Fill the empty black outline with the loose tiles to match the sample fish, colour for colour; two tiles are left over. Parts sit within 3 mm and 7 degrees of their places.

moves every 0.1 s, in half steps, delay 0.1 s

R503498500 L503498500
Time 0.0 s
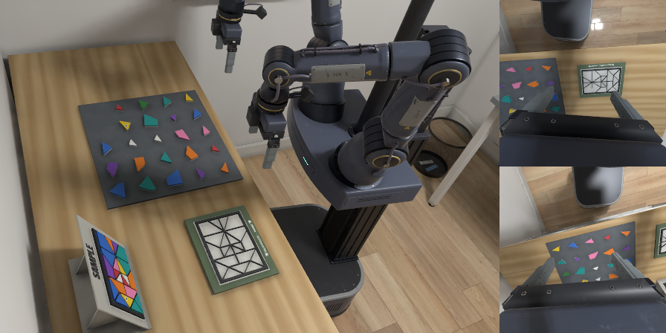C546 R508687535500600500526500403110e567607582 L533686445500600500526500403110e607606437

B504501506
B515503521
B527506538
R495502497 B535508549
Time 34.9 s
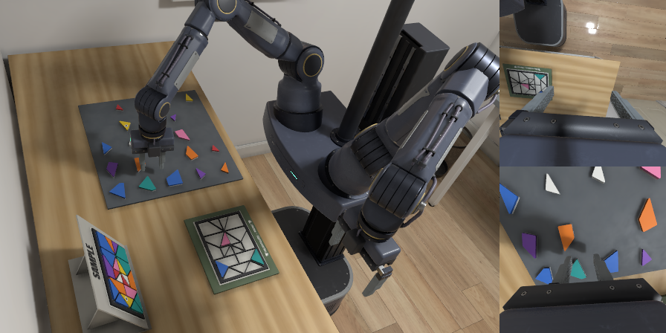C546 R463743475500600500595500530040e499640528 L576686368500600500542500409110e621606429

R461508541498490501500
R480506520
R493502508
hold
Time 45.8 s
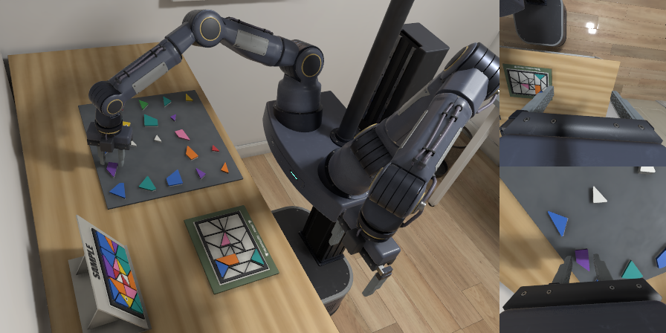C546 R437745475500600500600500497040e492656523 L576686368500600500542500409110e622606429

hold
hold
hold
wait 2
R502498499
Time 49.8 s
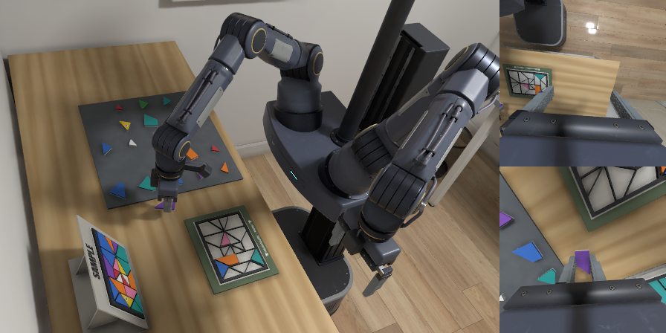C546 R483741436500600501495501400025e516642495 L576686368500600500542500409110e621606429

R587506432499588498500e560512447
R589510432497588500500e560518447
R588512434498586501500e562526446
R579512438500578500500
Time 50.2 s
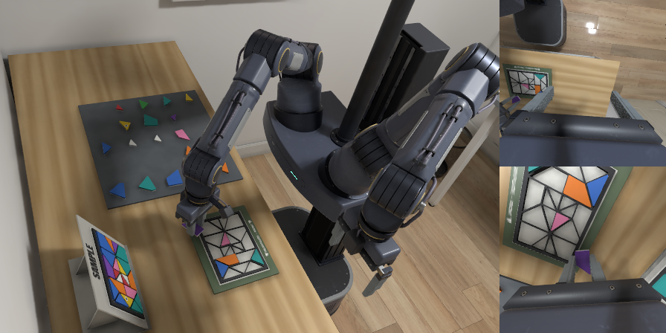C546 R503743420500600500434500424025e530644483 L576686368500600500542500409110e621606429

R563512451500566500500
R544510468500544500500
R523504484498522501500
R508500497497510500500
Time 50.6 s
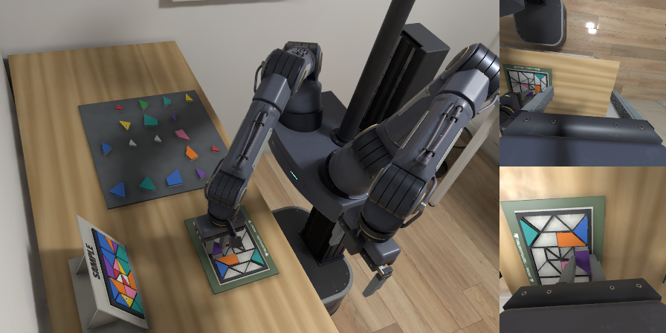C546 R514745411500600501410500457025e541650474 L576686368500600500542500409110e621606429

hold
R500498503500500500500
hold
R501500504
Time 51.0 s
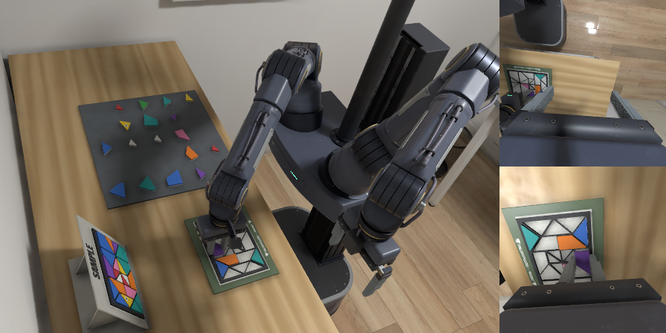C546 R515745410500600500408500460025e542650474 L576686368500600500542500409110e621606429

R501504504
R501506502
R501506502
R501506502
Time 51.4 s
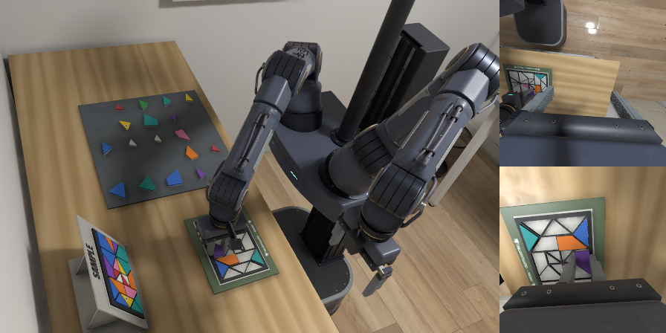C546 R515747410500600500409500460025e542650474 L576686368500600500542500409110e621606429

R500506503500502500500
R500504503
hold
R501502502
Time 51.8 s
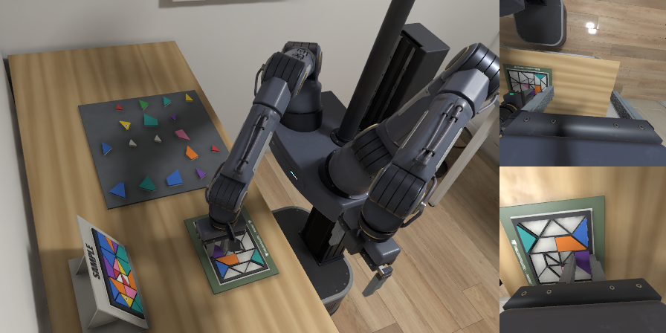C546 R515748410500600500408500460025e542651474 L576686368500600500542500409110e621606429

hold
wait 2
R501498502500500500510
R501498502500500500506
hold
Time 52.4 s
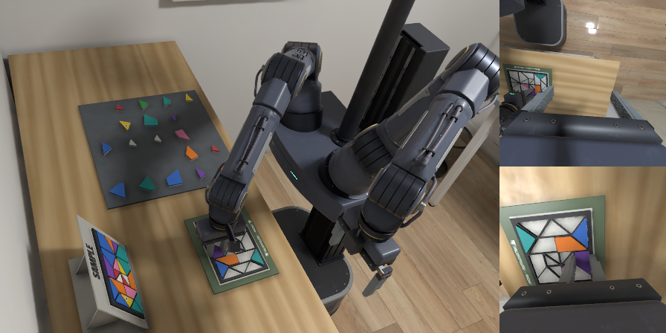C546 R515748410500600501408500460025e542652473 L576686368500600500542500409110e621606429

hold
hold
hold
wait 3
R501498504
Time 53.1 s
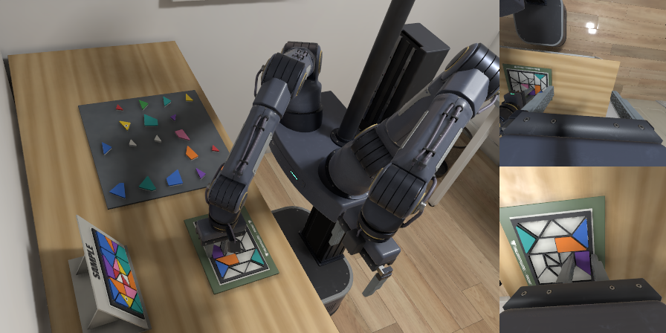C546 R515748410500600501408500460031e542652473 L576686368500600500542500409110e621606429

hold
R501498504
hold
hold
R500486503
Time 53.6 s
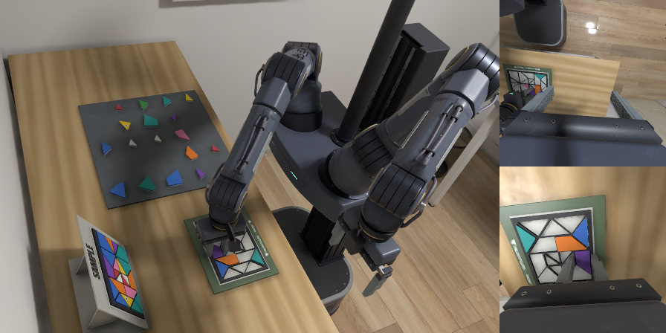C546 R515748411500600501408500460031e542651473 L576686368500600500542500409110e621606429

R499472506
R496470518
R492474535500498500509
R481478566500496500500
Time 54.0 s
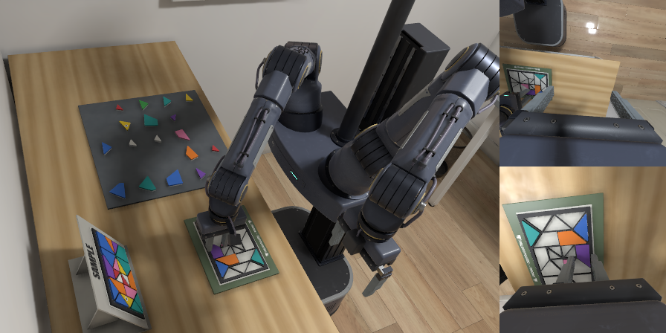C546 R514744413500600501408500460031e542648475 L576686368500600500542500409110e621606429

R472482593500496500500
R465488614500496500500
R464494620500494500500
R464498625500494500500
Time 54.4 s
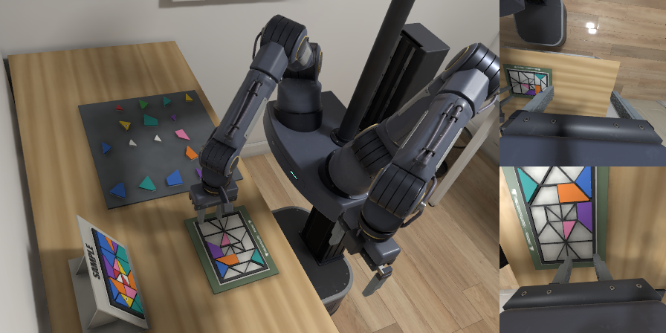C546 R508741434500600500410500457040e539635485 L576686368500600500542500409110e621606429

R462498624500496500500
R464498622500496500500
R464498625500494500500
R464500625502494499500
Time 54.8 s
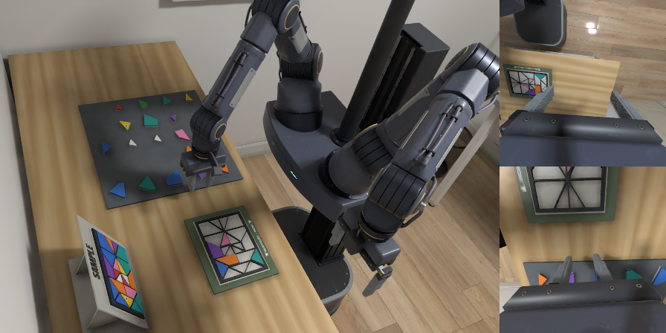C546 R500741460500600500412500453040e533624500 L576686368500600500542500409110e621606429

R461500625502496499500
R462504624501496502500
R464508622501494502500e466488573
R462510624500494500500
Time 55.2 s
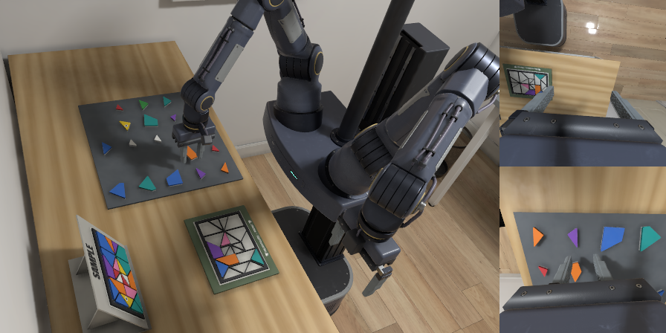C546 R491741487500600500413500450040e526619515 L576686368500600500542500409110e621606429

R463510621500496500500
R469510606502496499500
R473512592502496499500
R483508559
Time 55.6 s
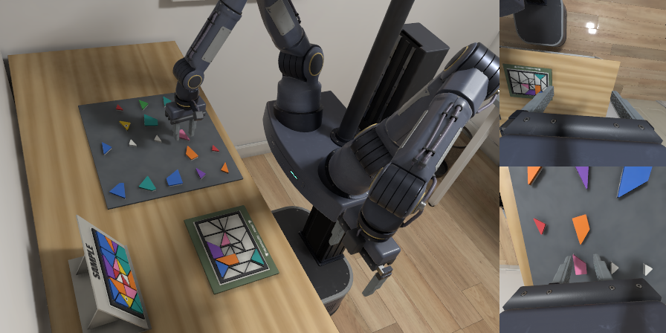C546 R484744512500600500415500447040e519618531 L576686368500600500542500409110e621606429

R492504532
R499502511501500502500
R500500503
hold
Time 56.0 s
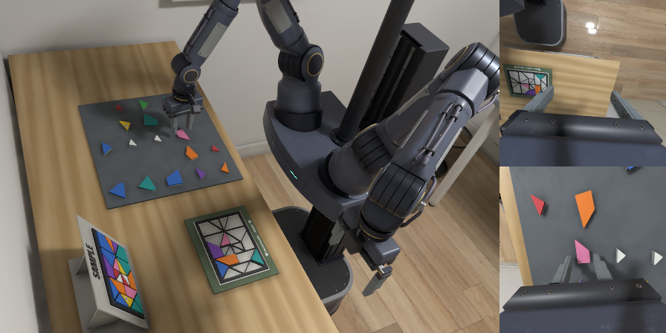C546 R482745518500600500416500446040e517618536 L576686368500600500542500409110e621606429

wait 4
R502500499
hold
hold
hold
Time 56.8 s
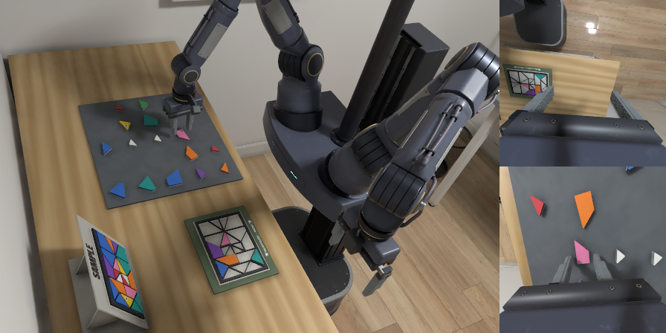C546 R482745517500600501416500446040e517618535 L576686368500600500542500409110e621606429

R501506502
R502514499
R502516499
R501514502
R501510502
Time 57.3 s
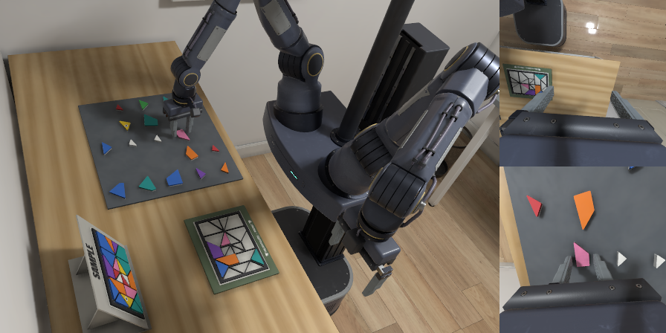C546 R482748517500600501416500446040e515620534 L576686368500600500542500409110e621606429

hold
R501502502
R501500502500500500476
hold
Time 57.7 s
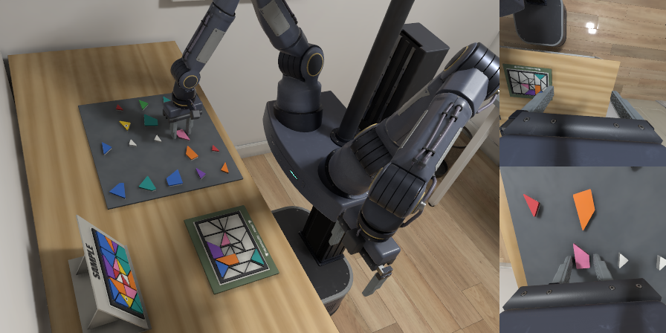C546 R482749517500600501416500446040e514621533 L576686368500600500542500409110e621606429

hold
hold
hold
hold
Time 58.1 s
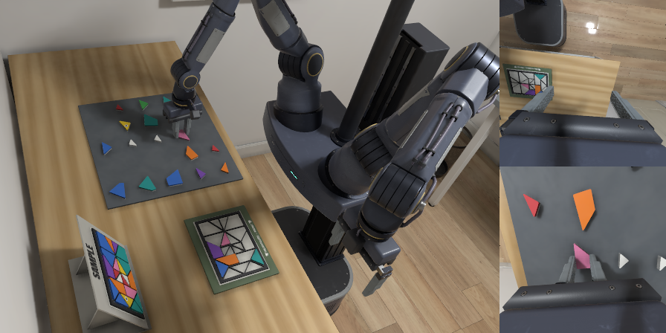C546 R482749517500600501416500446025e514621533 L576686368500600500542500409110e621606429

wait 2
R501484502
R502470499500498500500
R509468488500494500500
R516472472500488500500
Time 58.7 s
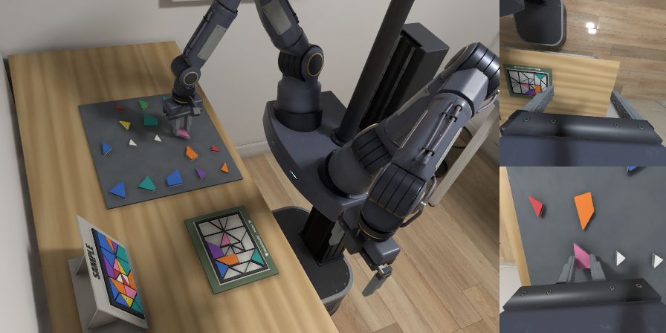C546 R482745516500600501416500445025e516619534 L576686368500600500542500409110e621606429

R528478445500478500500
R541482419500470500500
R549490403500464500500
R552494395499460498500
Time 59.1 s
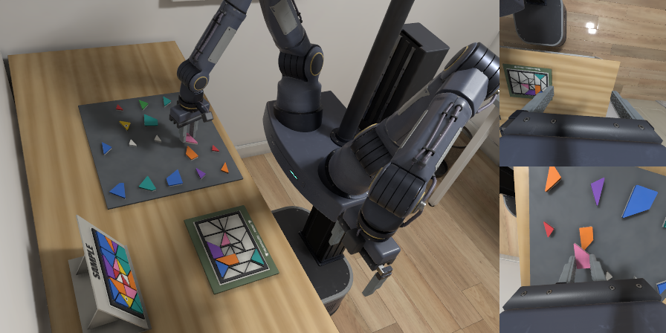C546 R489741502500600501428500431025e521616530 L576686368500600500542500409110e621606429

R553498392499460498500
R554500394498460501500
R554498391498458501500
R552498395499460498500e509520450
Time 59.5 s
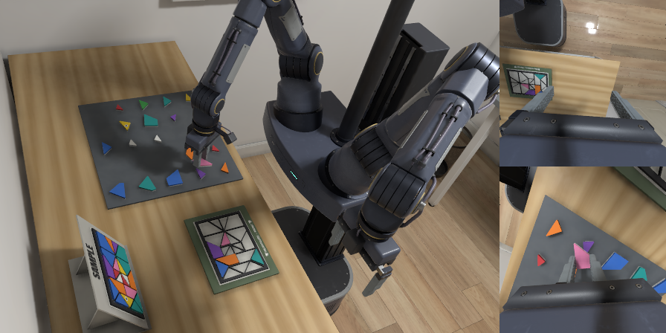C546 R500741478499600501453500412025e526618517 L576686368500600500542500409110e621606429

R552500395499460498500e508524448
R553500392498458501500e513526442
R554498391498458501500
R552500395499460498500
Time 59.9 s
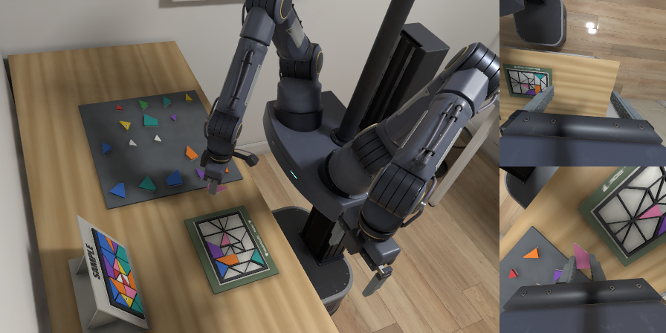C546 R512741454499600501482500402025e529623505 L576686368500600500542500409110e621606429

R552504395499460498500
R551508396498460501500
R552510395498460501500
R549512398499460498500
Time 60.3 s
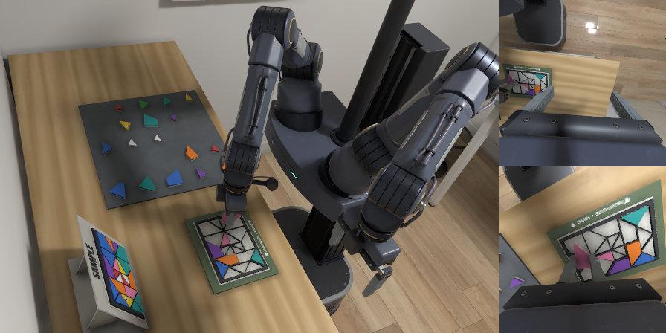C546 R523742430500600501513501401025e533632491 L576686368500600500542500409110e621606429

R547512407499464498500
R539512424498470501500
R524508453498482501500
R513504477497490500500
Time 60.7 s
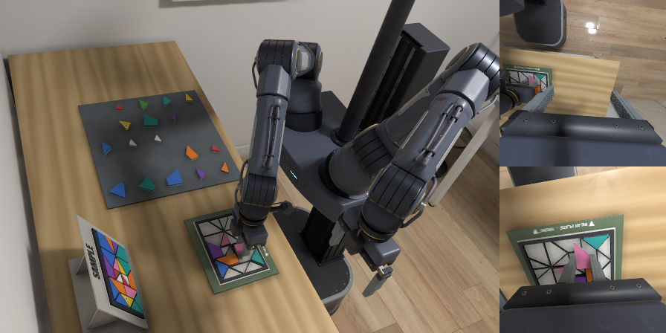C546 R532745411500600501538501407025e537645479 L576686368500600500542500409110e621606429

R504500492
hold
hold
hold
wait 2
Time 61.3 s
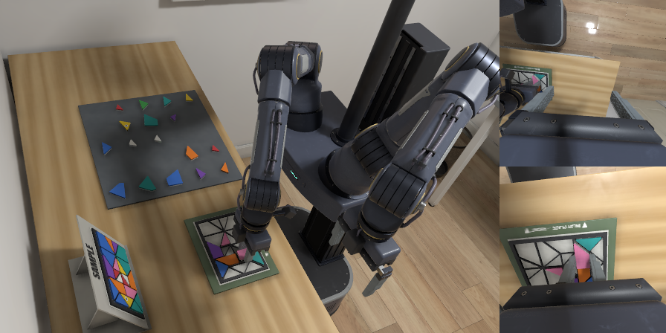C546 R533745409500600500540500408025e538647477 L576686368500600500542500409110e621606429

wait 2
R501502504
R501506504
R500508503
R500508503
R501506502
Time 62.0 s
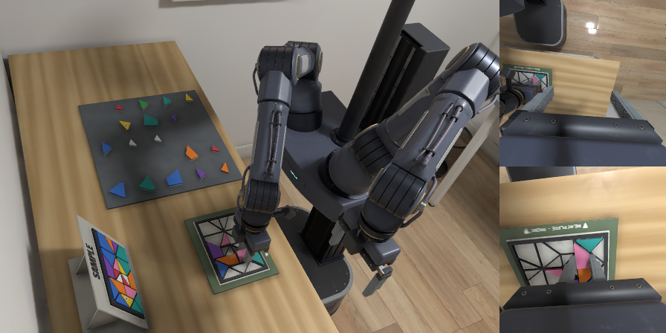C546 R533747409500600500540500408025e538648477 L576686368500600500542500409110e621606429

R501504502
R501502502
hold
R500500503
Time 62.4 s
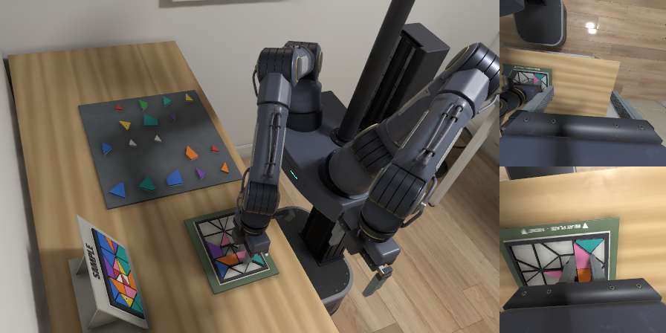C546 R533748409500600500540500408025e538649476 L576686368500600500542500409110e621606429

hold
hold
hold
R501498502500500500510
R501498502500500500506
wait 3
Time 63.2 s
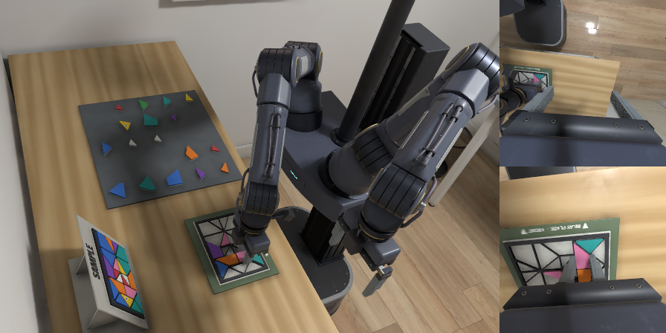C546 R533748409500600500540500408025e538649476 L576686368500600500542500409110e621606429

hold
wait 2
R501486504
R499474506
R492470516500496500500
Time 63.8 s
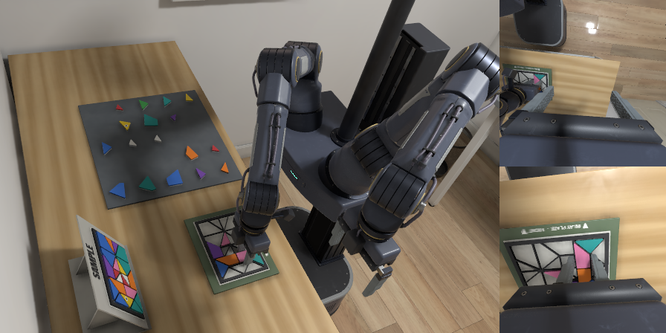C546 R533747409500600500540500408031e538648476 L576686368500600500542500409110e621606429

R482474532500490500524
R463478557500480500500
R449484584500472500500
R438490599500468500500
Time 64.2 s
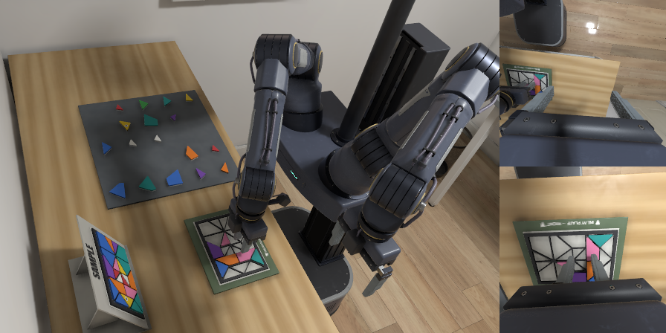C546 R529742416500600500547500412031e535641482 L576686368500600500542500409110e621606429

R435494605500466500500e441464574
R431496610501466502500e441468580
R430498611501466502500
R431498610500464500500
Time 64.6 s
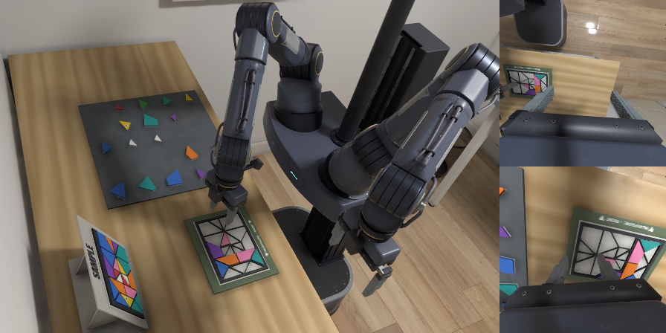C546 R514741438500600500568500427055e522632499 L576686368500600500542500409110e621606429

R433500609502464499500
R431500610502464499500
R431498610500464500500
R431498610501464502500
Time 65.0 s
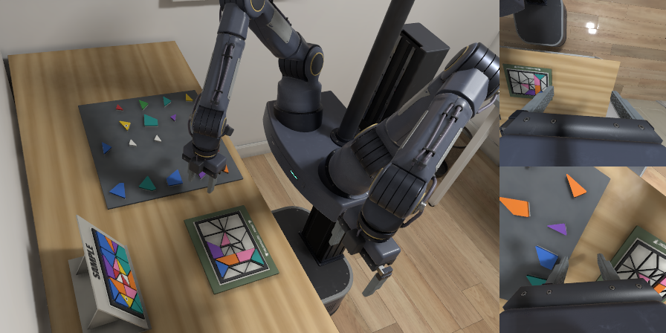C546 R499741462500600500585500448055e512628517 L576686368500600500542500409110e621606429

R430498608501466502500
R432500607500466500500
R430502611500464500500
R434504607500464500500
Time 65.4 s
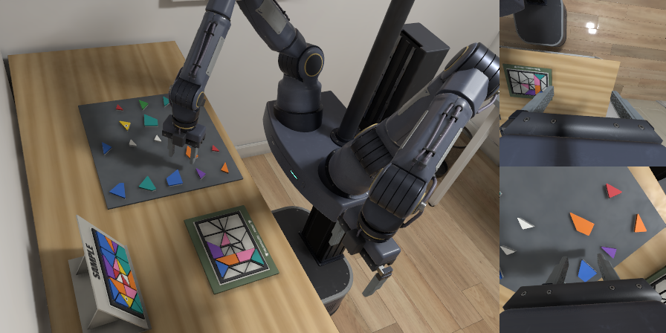C546 R484741486500600499596500472055e507627537 L576686368500600500542500409110e621606429

R431506610501464502500
R430510608501464502500
R433510603500466500500
R440510593500470500500
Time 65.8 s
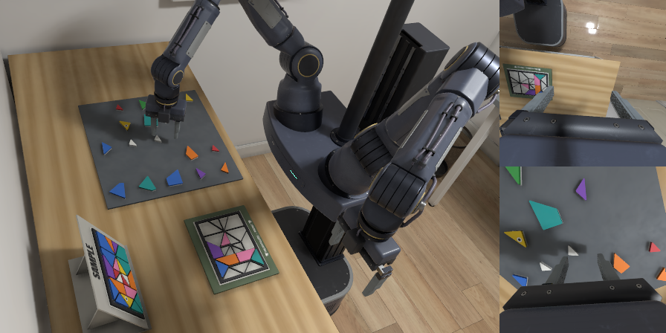C546 R469742509500600500600500499055e504629554 L576686368500600500542500409110e621606429

R451510580501474502500
R470508552501482502500
R485506527500492500500
R495502509500496500500
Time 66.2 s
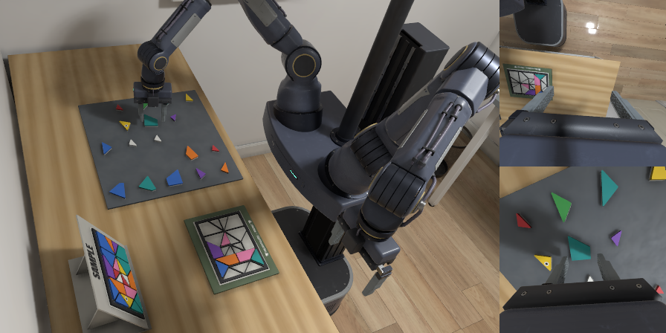C546 R458745526500600500598500518055e503633564 L576686368500600500542500409110e621606429

hold
hold
hold
hold
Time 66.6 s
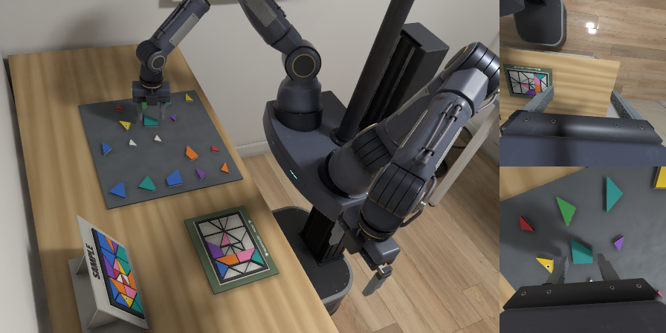C546 R457745527500600500598500520055e502634564 L576686368500600500542500409110e621606429

hold
hold
R503500500
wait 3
R501506502500502500500
R501514502500504500500
R500516500
R500512500
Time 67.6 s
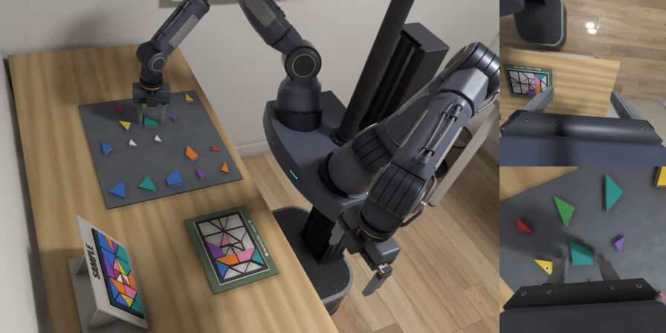C546 R457747527500600500598500519055e502635564 L576686368500600500542500409110e621606429

R503508500
R503504500
R501502502500502500500
hold
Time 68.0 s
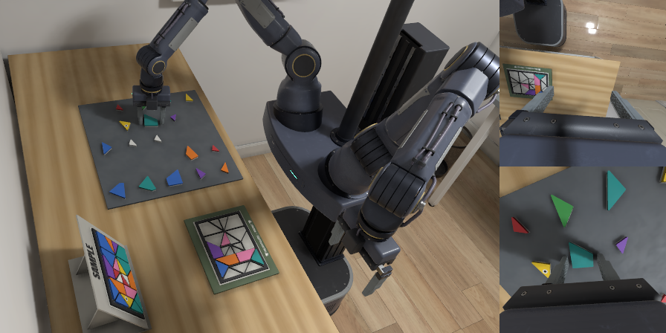C546 R457749527500600500598500518055e501636563 L576686368500600500542500409110e621606429

hold
R502498499498500501476
hold
R501498502
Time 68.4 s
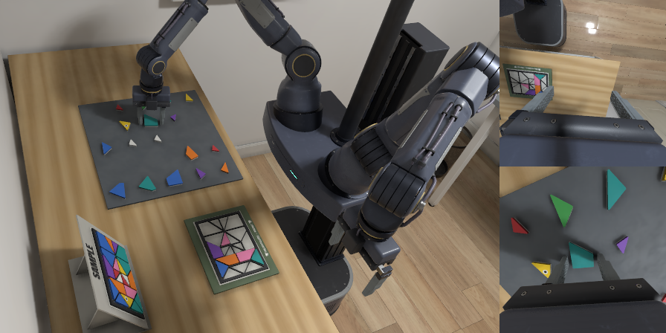C546 R457749527500600499598500518055e501636563 L576686368500600500542500409110e621606429

hold
hold
hold
hold
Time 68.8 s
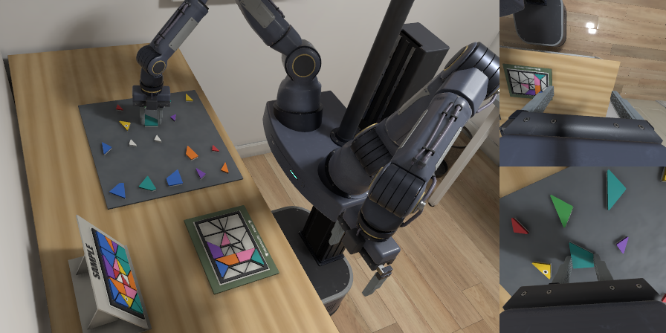C546 R457749527500600499598500518040e501636564 L576686368500600500542500409110e621606429

hold
R503484500
R503470498500498500500
R511466489500492500500
R525472473502484499500e509488498
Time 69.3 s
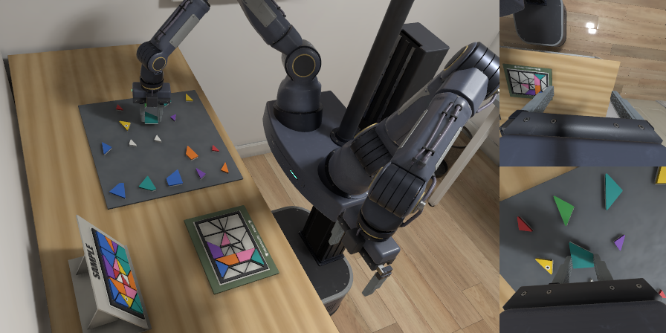C546 R457745527500600499598500519040e502634564 L576686368500600500542500409110e621606429

R543478448500470500500
R560482425500456500500
R574488406500446500500
R579494403500444500500
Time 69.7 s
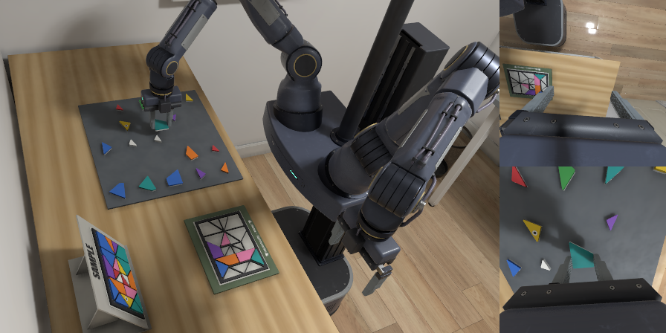C546 R468741513500600500590500544040e504631561 L576686368500600500542500409110e621606429

R582498397500442500500
R583500399500442500500
R582500400499442498500
R580498401499442498500
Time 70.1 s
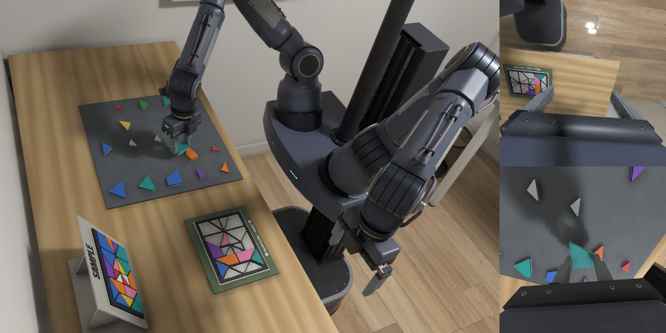C546 R485741491500600500562500578040e503630549 L576686368500600500542500409110e621606429

R581498399500440500500
R582500397498442501500
R582504400497444500500
R579508403499442498500e499538414
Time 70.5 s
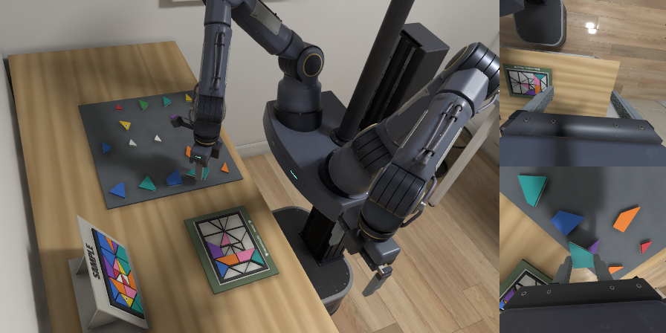C546 R503741468500600500522500597040e502634532 L576686368500600500542500409110e621606429

R579510400500442500500e502544409
R579512403498444501500
R572512413497450500500
R560512427499458498500
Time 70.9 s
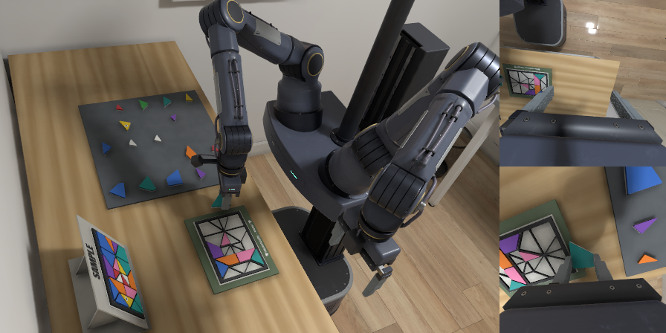C546 R520744446500600501479499598040e503642513 L576686368500600500542500409110e621606429

R538508455499472498500
R520504477498484501500
R507500492
R503500500
